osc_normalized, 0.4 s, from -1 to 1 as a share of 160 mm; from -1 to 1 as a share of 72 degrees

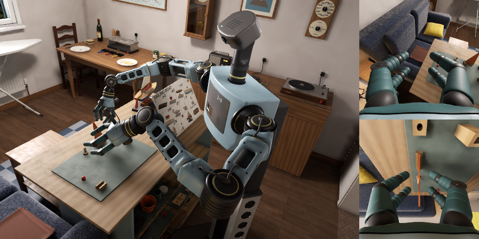R 562 -428 150, 27 27 -92, -72 70 0, 36, tips 19 -26 130, 19 26 131, -19 26 131, -19 -26 131. L 579 76 390, 79 -31 -53, -36 -93 1, 39, tips 19 28 131, 19 -28 131, -19 -28 131, -19 28 131. Base. Camera 521 777 924, -26 -80 -54, -96 26 8

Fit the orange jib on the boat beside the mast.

[0.032, 0.038, -0.052, 0.007, -0.004, -0.002, 0.35, 0.000, 0.000, 0.000, 0.000, 0.000, 0.000, 0.000, 0.000, 0.000, 0.000, 0.000, 0.000, 0.180, -0.446, -0.374, 0.016, 0.035, -0.045, 0.29, 0.000, 0.000, 0.000, 0.000, 0.000, 0.000, 0.000, 0.000, 0.000, 0.000, 0.000, 0.000, 0.000, 0.000, 0.000]
